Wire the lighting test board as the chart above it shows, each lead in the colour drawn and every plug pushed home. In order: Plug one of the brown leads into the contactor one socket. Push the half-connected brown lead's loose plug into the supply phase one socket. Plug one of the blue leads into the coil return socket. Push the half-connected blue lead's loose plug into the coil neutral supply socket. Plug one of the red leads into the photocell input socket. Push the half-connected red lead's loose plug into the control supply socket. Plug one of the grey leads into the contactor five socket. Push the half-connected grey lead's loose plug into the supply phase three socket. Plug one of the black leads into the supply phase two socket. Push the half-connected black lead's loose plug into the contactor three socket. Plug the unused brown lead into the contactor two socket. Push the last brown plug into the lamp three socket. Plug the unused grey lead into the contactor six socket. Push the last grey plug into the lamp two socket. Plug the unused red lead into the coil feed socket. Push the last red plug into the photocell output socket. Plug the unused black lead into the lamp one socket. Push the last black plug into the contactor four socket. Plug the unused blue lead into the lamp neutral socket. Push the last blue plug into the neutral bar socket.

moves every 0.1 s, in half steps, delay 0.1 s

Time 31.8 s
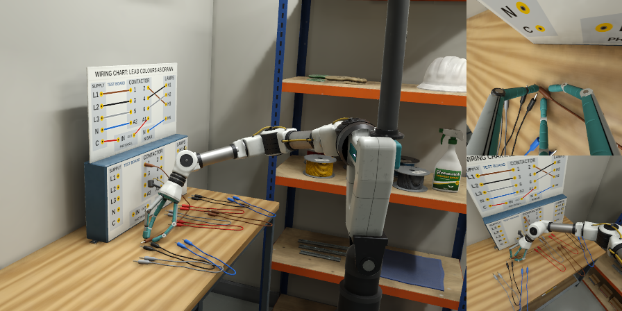C514 R435666614464582456552557563018t500480700i512505700m488505699e544590677

Ri484497492m516497492
Rt500499500i484502494m515501494
Rt500498500m515502495
Rt500501500i485499495m516499495
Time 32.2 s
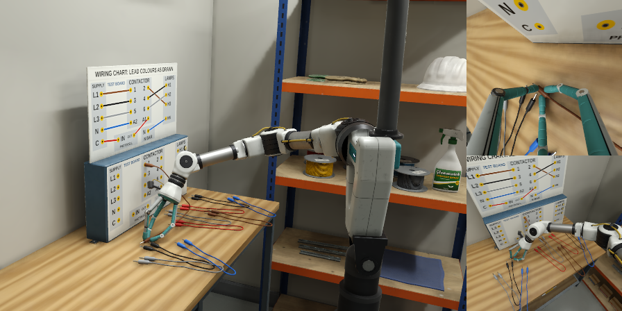C514 R435666614464582456552557563014t500480700i510502697m490501697e544590677

hold
hold
hold
R503472497500508500500
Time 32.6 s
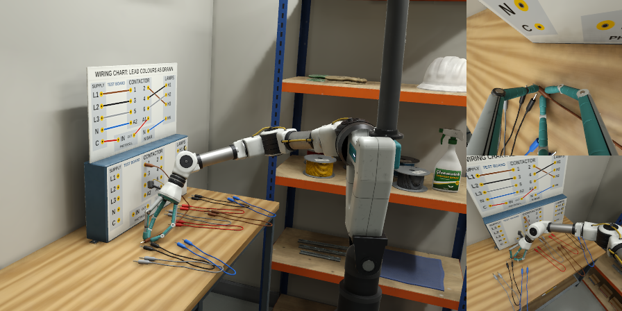C514 R435666614464582456552557563014t500480700i510503697m489503697e544590677

R506446496500518500500
R503426492499530502500
R500422487500540500500
R495422485500544500500e500444511
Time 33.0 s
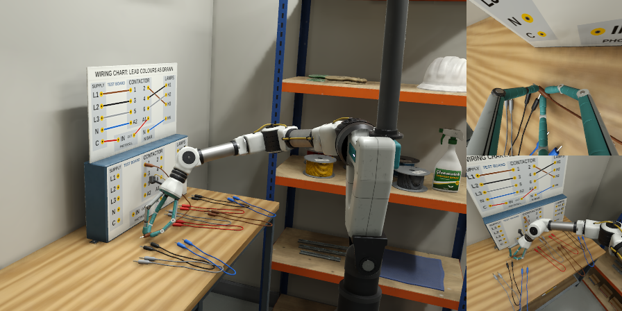C514 R435660614460582459557557559014t500480700i510503697m489503697e545586679

R492422486500546500500e492442504
R495424492500546500500
R496424492501548498500
R496424494501548498500
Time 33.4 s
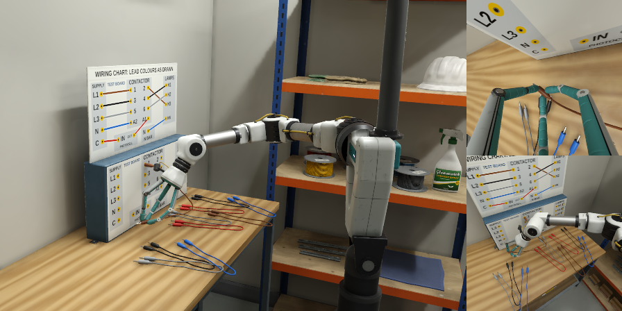C514 R433647613450582472571557540014t500480700i510503697m489503697e544575680

R495424492501548498500
R496422492500548500500
R497422490500548500500
R498420489502548501500
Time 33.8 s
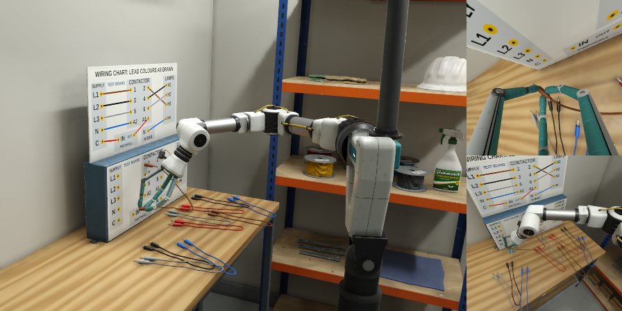C514 R432635613445582486580557520014t500480700i510503697m489503697e541567678

R496422488502548501500e469452474
R494422487502548501500e465450468
R491424488500548500500e461452462
R479428492500548500500e459454455
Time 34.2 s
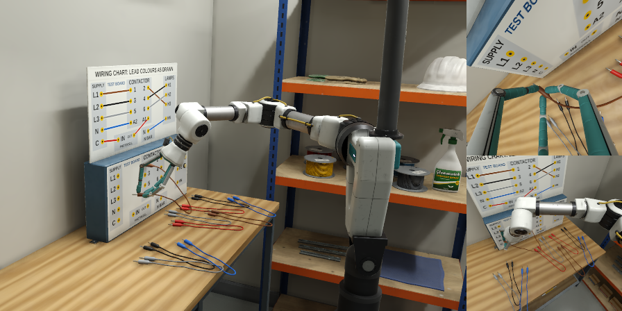C514 R431623613443582501582557499014t500480700i510503697m489503697e536559673

R468438499500548500500
R456456505500542500500
R450474509502536501500
R458488510502524501500
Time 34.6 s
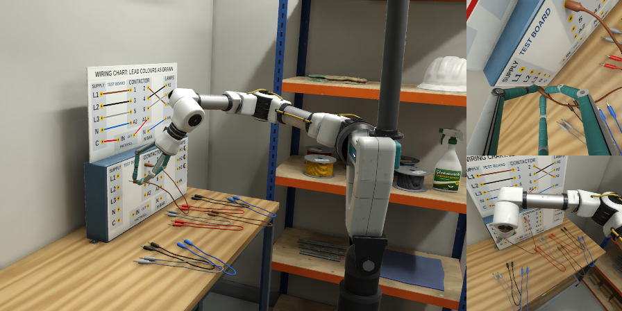C514 R427614614445582514580557480014t500480700i510503697m489503697e530554666

R469494508
R483496506
R490496505
R493498502
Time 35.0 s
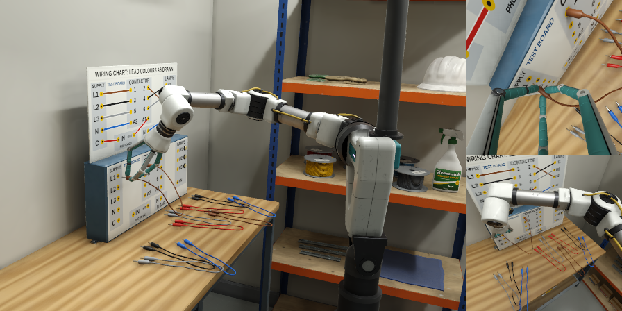C514 R421613616446582520577557472014t500480700i510503697m489503697e526553661

hold
R499498497
hold
hold
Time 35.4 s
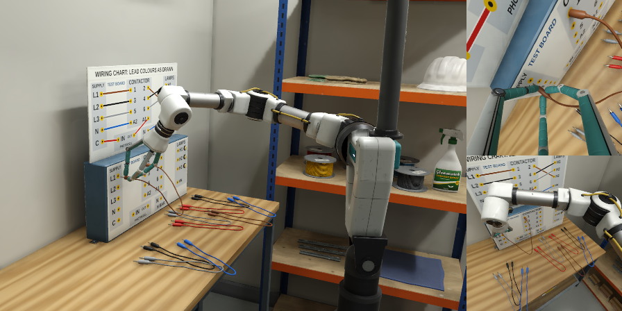C514 R419613616446582520577557472014t500480700i510503697m489503697e525553661

hold
R495498502500502500500
R488498504500504500500
R483498506
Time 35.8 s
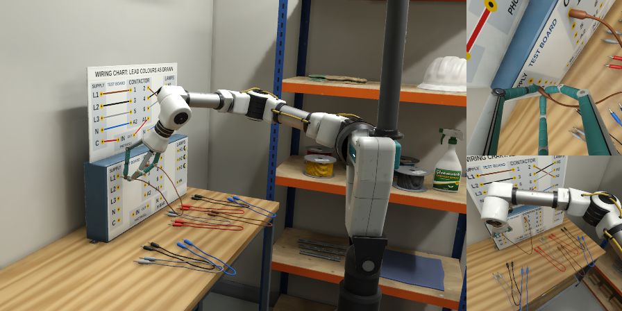C514 R419613617446582520577557472014t500480700i510503697m489503697e525553661

R482498504
R487496502
R494496500
hold
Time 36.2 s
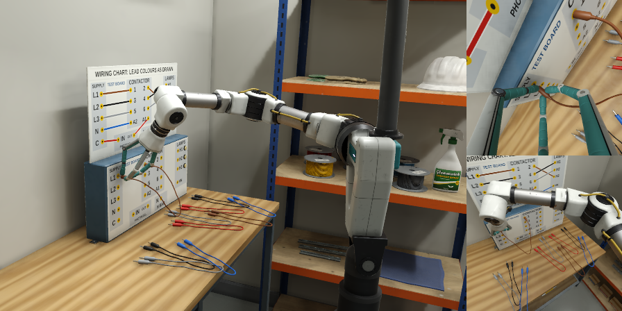C514 R416613618447582521577557471014t500480700i510503697m489503697e524554659

hold
R496496501
R491496501
R489494502
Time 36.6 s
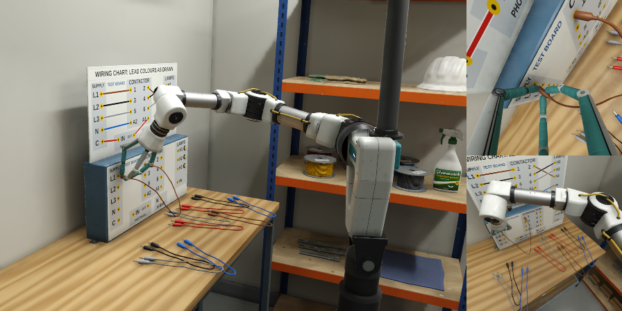C514 R416613618447582521577557471014t500480700i510503697m490503697e524554659

R489494502
R490494503
hold
hold
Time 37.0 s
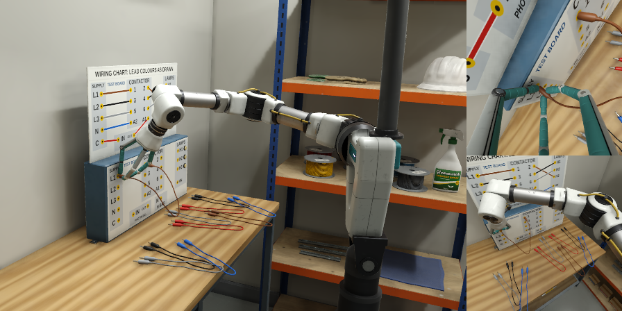C514 R414613618447582521577557471015t500480700i510505697m490504697e523554658

hold
R501498498i492498498m508498498
R506500496i499500500m500500501
R510500495t500499500i501500500m499500500
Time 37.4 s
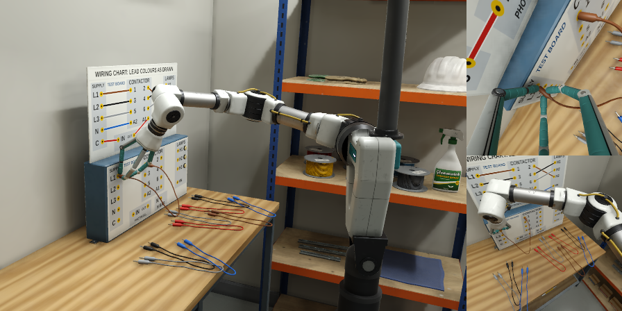C514 R414613618447582521577557471016t500480700i511505698m489505698e523554658

R513502494t500498500i501501500m499501500
R517502494t500497500i502502500m499502499
R520502492500498500500t500497500m498502500
R522502491t500499500
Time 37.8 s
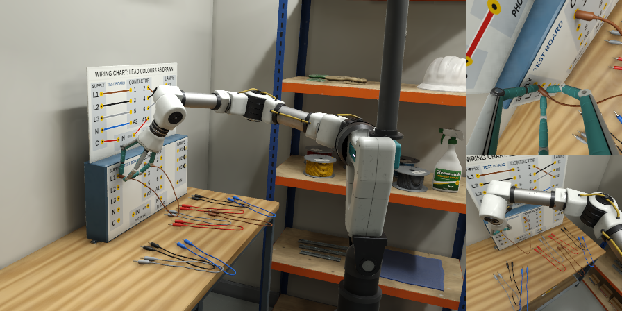C514 R416613618447582521577557471020t500478700i512506698m487506698e523554659

R523504489500496500500i502501500m498502500
R518502492t500501500i502501500
Rm499501500
hold
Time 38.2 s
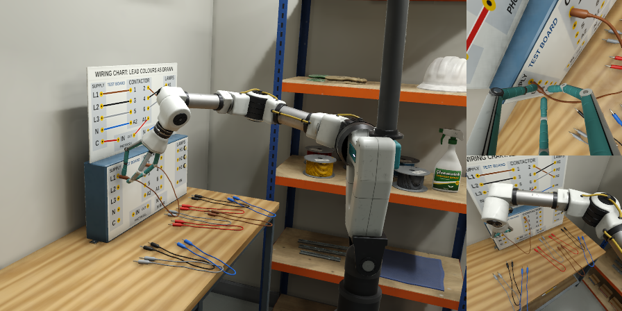C514 R419614617446582520577557472025t500476700i515507698m485508698e525554661

Rt500502500
Rt500503499
hold
Ri485493498m515493498
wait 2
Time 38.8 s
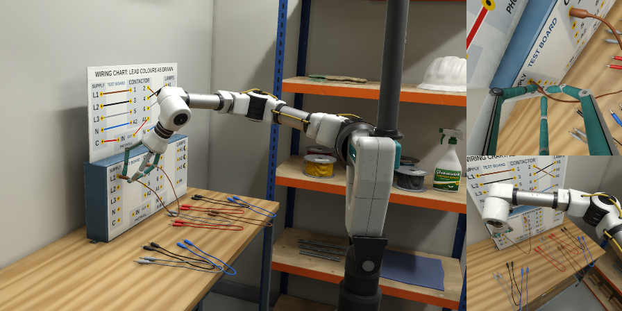C514 R419614617446582520577557472015t500477700i508504697m492504697e525554661

hold
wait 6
R496498501
R489498502
R483496505
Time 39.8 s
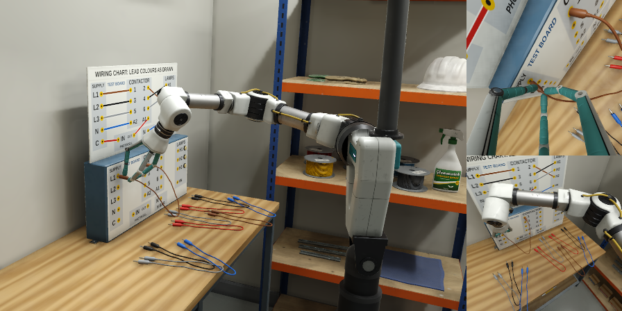C514 R419614617446582520577557472012t500477699i506503698m493503698e525554661

R478496507
R476496508
R476498508
R478498507i493492497
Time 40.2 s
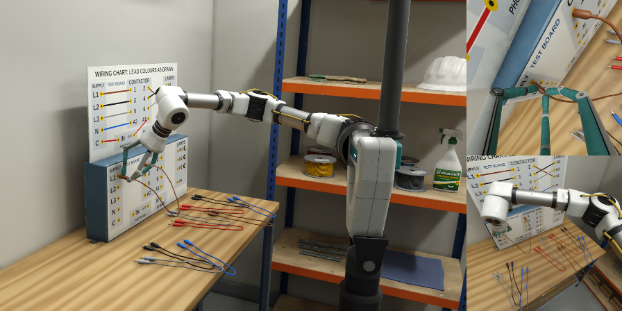C514 R417613617447582519577557472013t500479699i506507698m494507698e524555659

R485498505499500502500i488486495m509488496
R488498504i485480492m514481493
Ri486477491m514477491
Ri484476488m516477489
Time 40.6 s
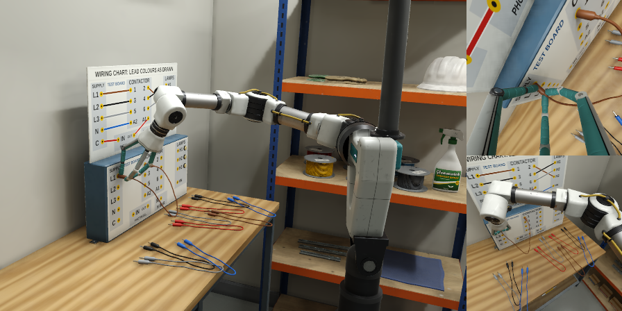C514 R415614618447582519578557472011t500478699i505505698m494505698e524555659

Ri484477488m517477488
Ri483478488
hold
hold
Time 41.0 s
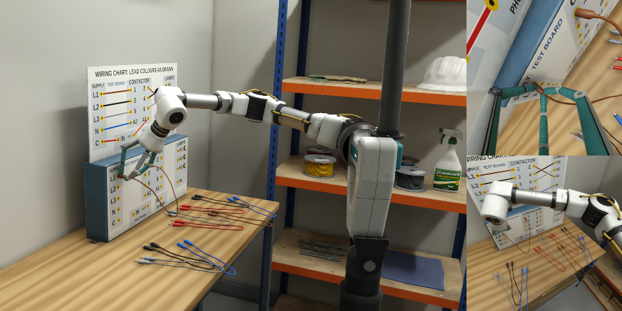C514 R416614617447582519578557472011t500475700i505501697m495501697e524555659

R490496503t500506500i514511503m485511503
R495496502t500507500i517513503m483512503
R500496500t500507500i519513503m482513503
R514498492i507505501m493505501
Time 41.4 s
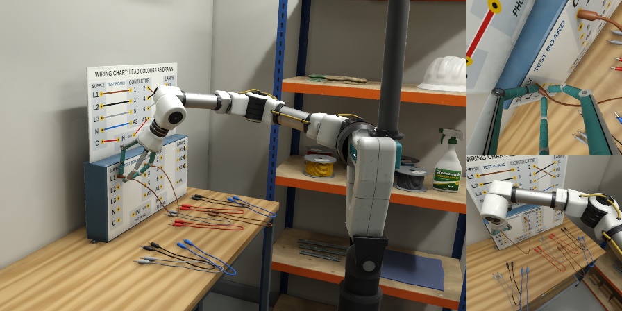C514 R415613618446582519577557472027t500481699i518511700m482510700e524555659

R519498490i498498500m502499500
R524494486t500503499i495496499m505496499
R538482467500504500500
R554472445500510500500
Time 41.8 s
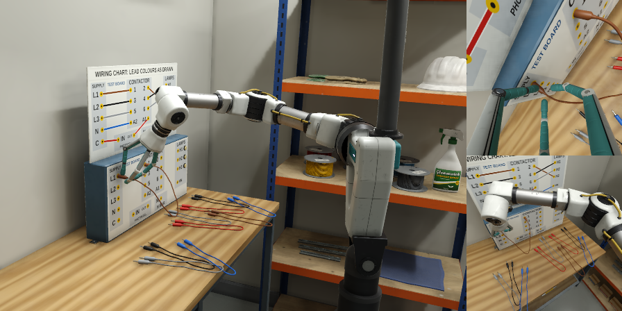C514 R418613616446582519577557471027t500482699i518510700m482510700e525554660

R567478422500514500500t500501500e489476479
R578496409500518500500t500498500i499500500e481480470
R587526419501520498500t500497500e484490475
R595550439501520498500
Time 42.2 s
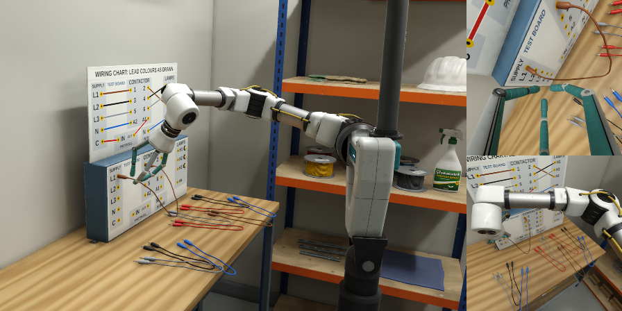C514 R428611606447582523574558466026t500482699i518510699m482510700e523551658

R601572462501522498500
R602586482500522500500
R604592495500522500500
R604592502500522500500
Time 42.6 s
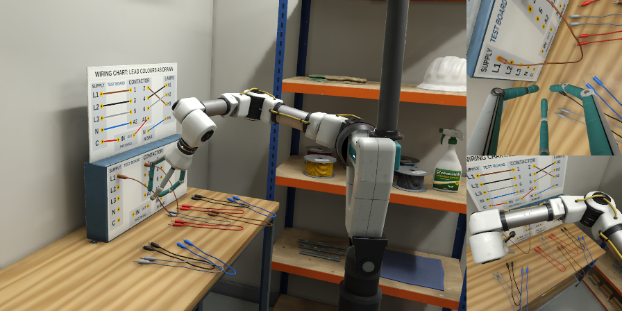C514 R446625600451582530569558456027t500480699i517510699m482510700e522554657

R604594506501522498500
R602596507501522498500
R598598511501516498500e506546517
R593598515500512500500e511546521
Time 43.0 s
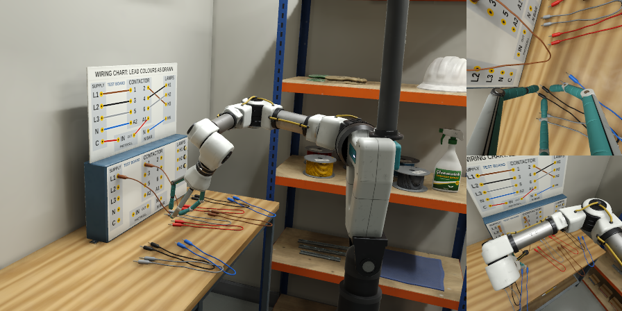C514 R460638602455582535564558449027t500480699i517510699m482510700e522560658

R575586515e513538522
R555572514
R533548510
R515526506501500498500
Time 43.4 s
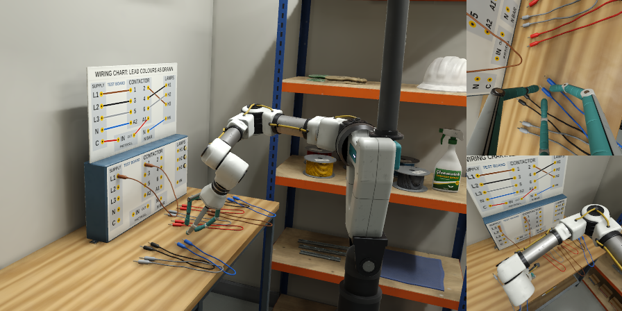C514 R472652605456582537562558447027t500480699i517510699m482510700e523566660

R508510503
hold
R503500499
hold
hold
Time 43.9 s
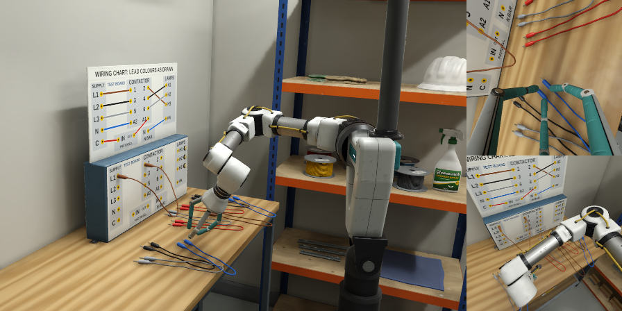C514 R473655606456582537562557447027t500480699i517510699m482510700e524568661

R494516511
R485532522500502500500
R481546529500504500500
R482546525
R491544514
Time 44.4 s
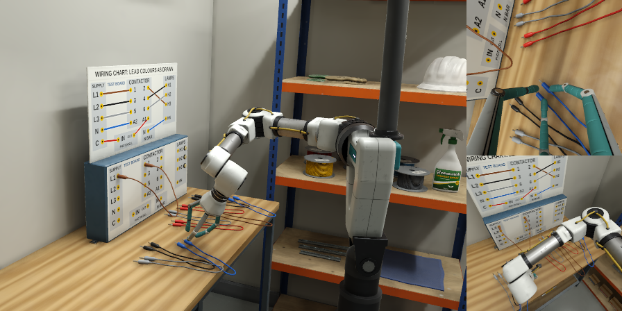C514 R471660609457582537562557446027t500480699i517510699m482510700e525571663

R495538507
R499526502
hold
hold
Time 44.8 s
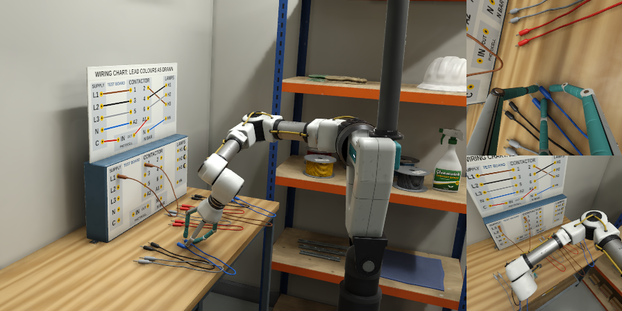C514 R470666611457582538562557446025t500480699i517508699m483508699e525574663

Rm500503501
Ri501504501m499504501
Ri501505502m499505502
Ri476489490m524489490
hold
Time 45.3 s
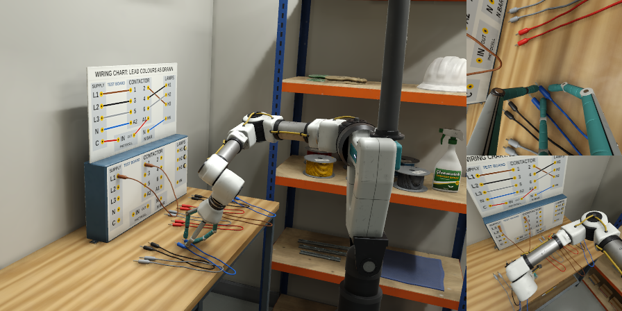C514 R470666610457582537562557446024t500480699i517507698m484507699e525574663

hold
Ri483498494m517498494
Ri483500495m517500495
hold
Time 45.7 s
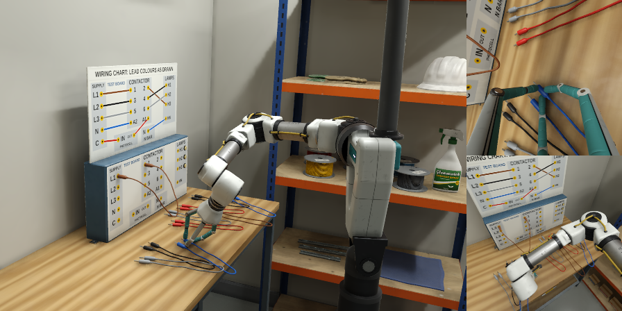C514 R470667611457582538562557446014t500479699i510501695m490501695e525575663

hold
hold
hold
hold
R504464495497500501500
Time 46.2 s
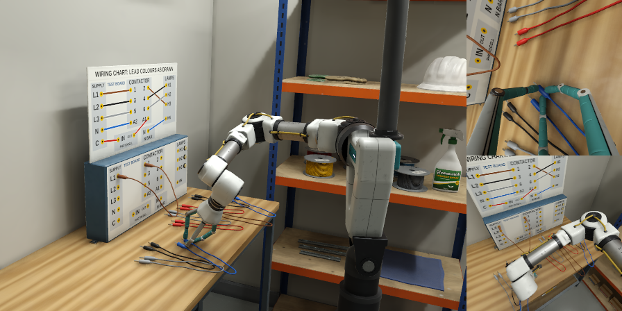C514 R470667611457582538562557446014t500480699i510502696m490502696e525574663

R506430496496500505500e516462521
R505394498493498508500
R504376501490494509500
R499366508488488510500
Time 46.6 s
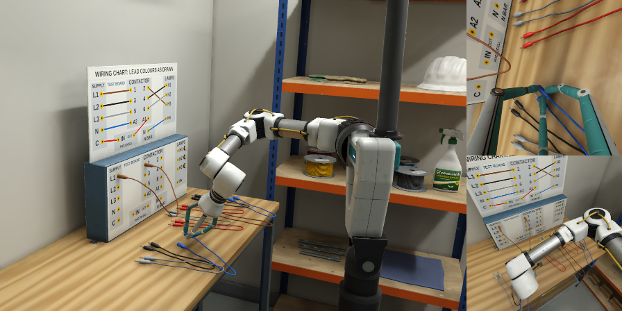C514 R470656610455582535560557445014t500480699i510502696m490502696e529567667

R499366519485484512500e582442568
R503384539485482512500
R504406563486482510500
R509436593486480510500
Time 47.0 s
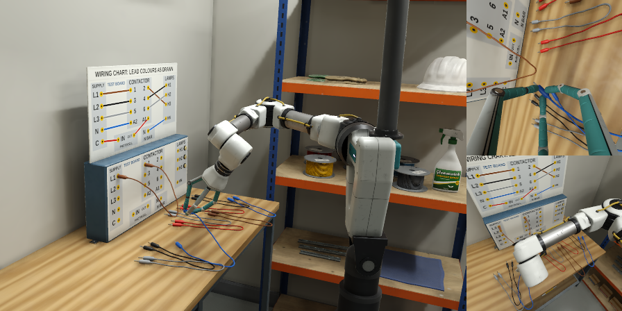C514 R469638613448581526561557445014t500480699i510502696m490502696e538560675

R509458616486480510500
R504478634486480510500
R495494637483478511500
R473510631483478511500
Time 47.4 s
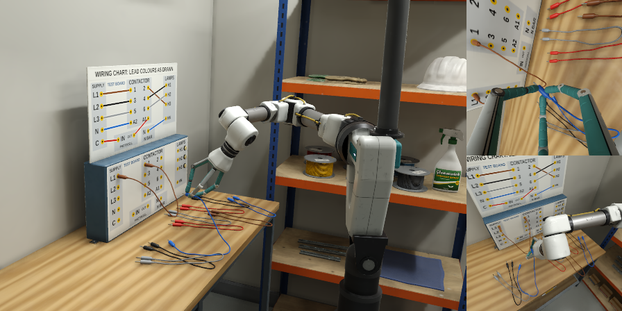C514 R470629632441580511565555448014t500480699i510502696m490502696e571563693

R452524621483478511500
R426536598484480509500
R404546576484482509500
R389550553484486509500
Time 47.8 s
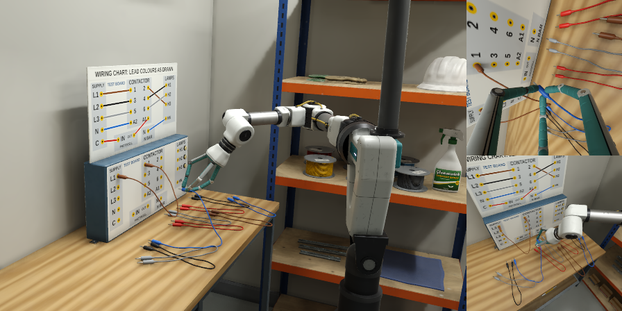C514 R463633648438578498568553450014t500480699i510502696m490502696e583567696

R383550536486492510500e431516485
R392542520
R410532512
R438518507
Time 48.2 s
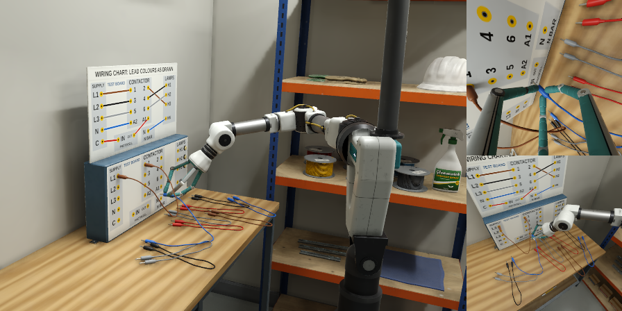C514 R444641655435575487570551450014t500480699i510502696m490502696e574569694

R463508503499500502500
R480500501
R489498500
R494498500
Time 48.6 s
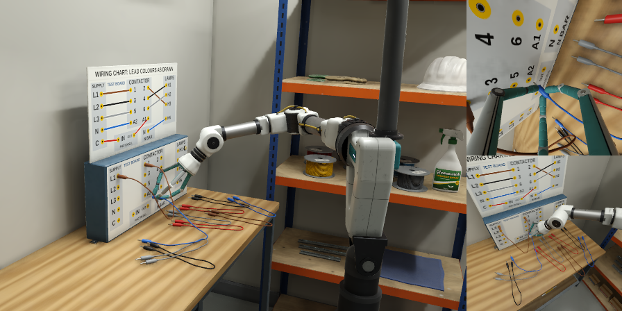C514 R436644656434574487569552449014t500480699i510502696m490502696e567570692

hold
hold
hold
hold
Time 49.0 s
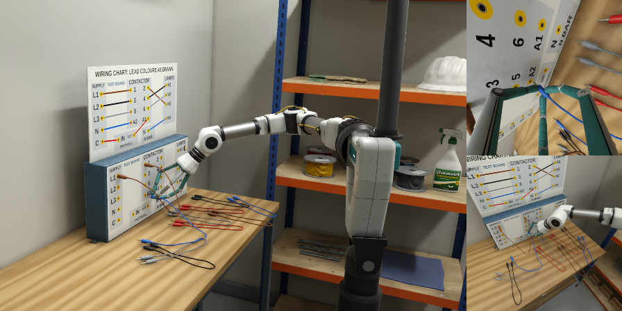C514 R434644657434574486569552449014t500480699i510502696m490502696e566571691

hold
hold
hold
hold
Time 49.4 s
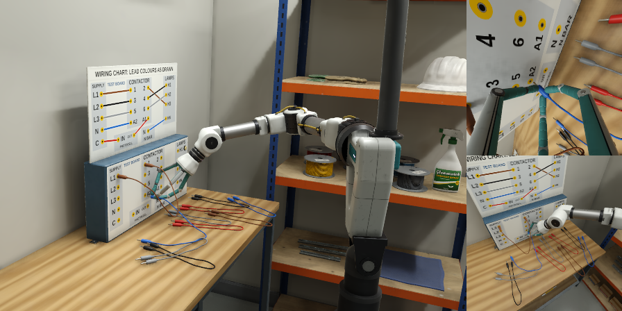C514 R434644657434574487569552449014t500480699i510502696m490502696e566571691

R503496497
hold
hold
hold
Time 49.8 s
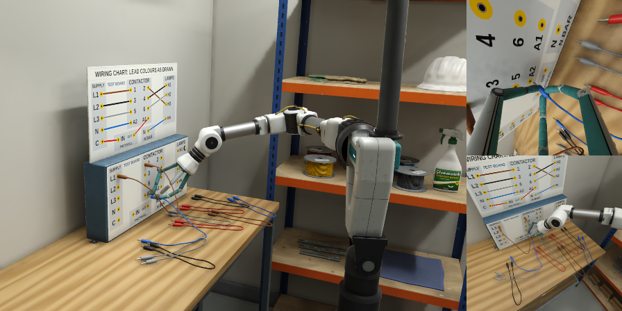C514 R435644657434574487569552449014t500480699i510502696m490502696e566571691

R496496499501496503500
R491494501502492505500
R489494502502490505500
R486494503
R486494503
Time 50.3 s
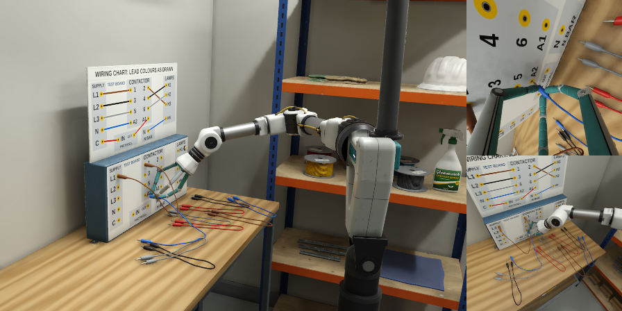C514 R433643657433573485570554452014t500480699i510502696m490502696e566571691

R486494503
R488494504
R488492504
hold
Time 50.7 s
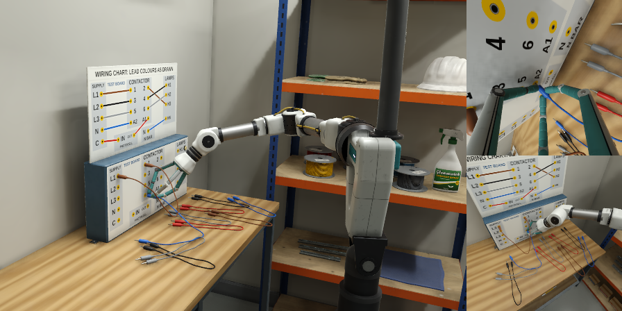C514 R431643658433573484570554453014t500480699i510503696m490503696e564572691

R494494500
hold
hold
hold
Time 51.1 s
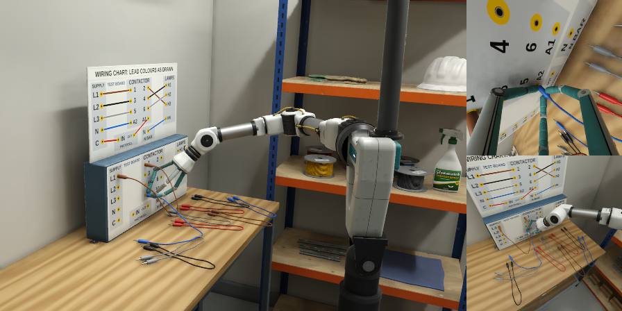C514 R430643658433573484570554453015t500480699i510504696m490504697e563572690

R501496496i491498497m509498497
R506498496i500499500m500499500
R509498493t500499500i501500500m499500500
R512500491t500498500i501501500m499501500
R515500488500504500500
R519500488499506497500t500501500i500501500
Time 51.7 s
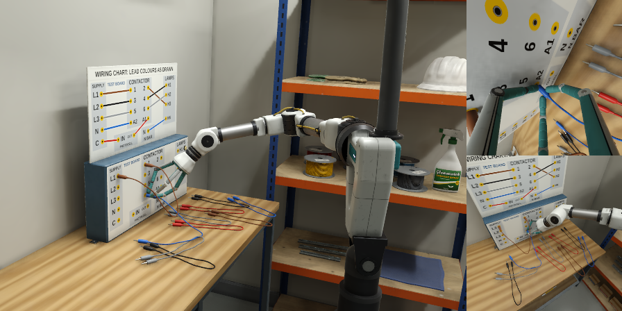C514 R430643658433573484570554453018t500479699i512504697m488504697e564572691

R520502486499508496500t500501500m500501500
R519502488500508494500i501501500m499501500
R515502488499506496500i504504501m496504501
Ri505504502m495504502
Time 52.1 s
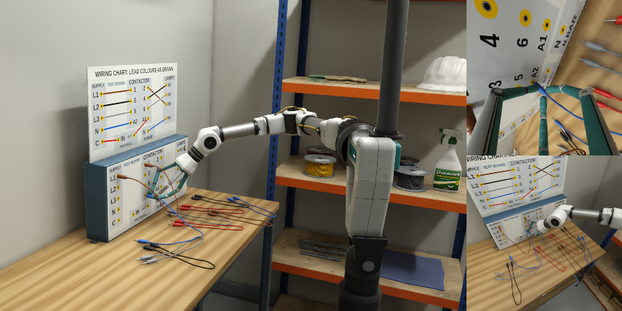C514 R433644657434574487569552450019t500479699i512505697m487505697e565571691

hold
hold
R503498497
hold
hold
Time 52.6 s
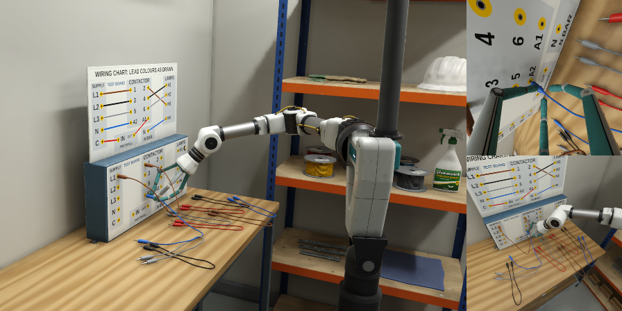C514 R434644656434574487569552449027t500478699i517508699m483509699e565571691

Ri484492497m517491497
hold
Ri486493498
hold
Rt500501500
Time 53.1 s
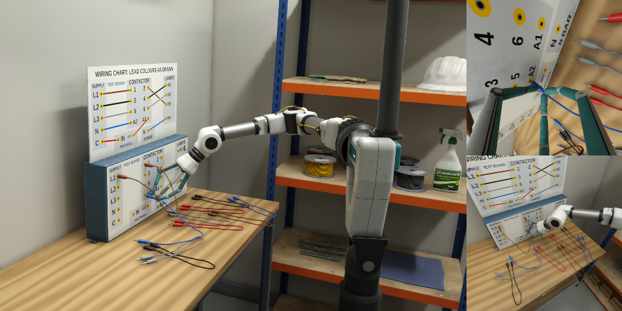C514 R434644656434574487569552449011t500478699i506503698m494503698e565571691

hold
hold
hold
hold
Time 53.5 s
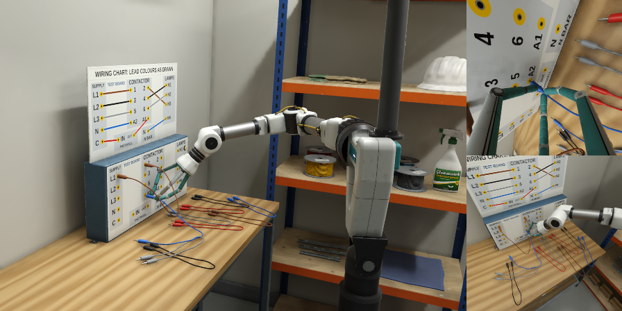C514 R434644656434574487569552449011t500478700i506503698m493503698e565571691

hold
hold
R491496501
R483496505
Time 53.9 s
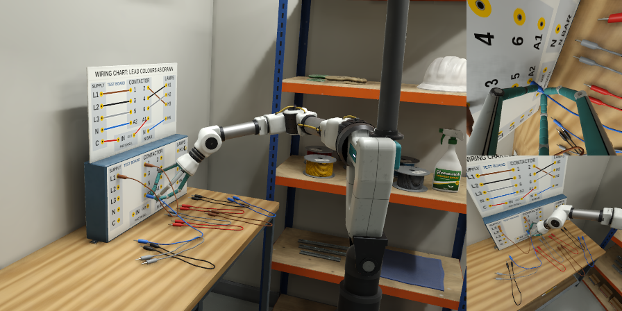C514 R434644656435574487569552449011t500478700i506503698m493503698e565571691

R476494508
R472494511
R474494507
R479496505m509492496
